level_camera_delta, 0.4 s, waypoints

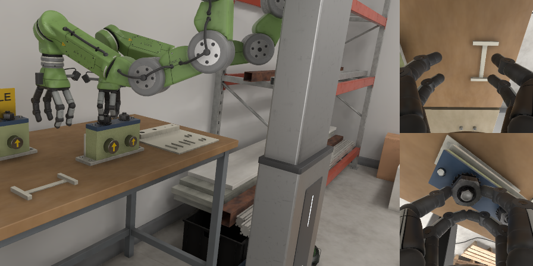R -281 282 1203, 2 100 0, -1 0 100, 36, tips 19 -26 146, 18 26 146, -18 5 138, -18 -5 138. L -398 262 1022, 1 100 0, 82 -1 -57, 70, tips 18 43 146, 18 -43 146, -18 -43 146, -18 43 147. Base. Camera 426, 2 25 97, 100 -9 0

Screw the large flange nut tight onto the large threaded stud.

R493499486500605500484t500526491i500464485m500488496r500512496 L500500500500500500501t500500500m500500500r500501500 B500500500
